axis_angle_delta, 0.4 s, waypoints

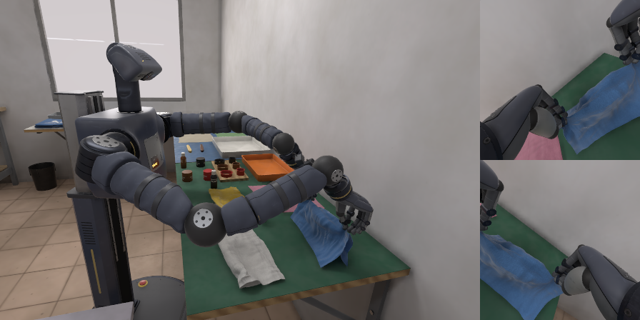R 736 -185 118, 3 6 -100, 93 35 5, 0, tips 14 42 123, 22 48 125, 3 48 126, -13 47 121, -27 49 109. L 675 -7 116, 5 -3 -100, -98 -20 -5, 0, tips 15 -37 123, 22 -48 125, 4 -45 124, -12 -47 122, -28 -48 109. Base. Camera 449 -821 522, -4 94 -33, 100 5 3

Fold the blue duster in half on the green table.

right position: -1.6 -0.9 2.9; rotation: 0.85 -0.52 -0.06 0.2; thumb: 0.8 3.8 -2.5; index: -0.5 -2.5 -1.5; middle: 0.3 -1.3 -0.8; ring: 0.0 0.1 0.0; little: 0.0 0.1 0.0
left position: -0.9 -0.7 3.1; thumb: 0.6 -3.8 -2.2; index: -0.4 2.5 -1.4; middle: 0.1 1.1 -0.7; ring: 0.0 0.0 0.0; little: 0.0 0.0 0.0
base: 0.0 0.0 0.0
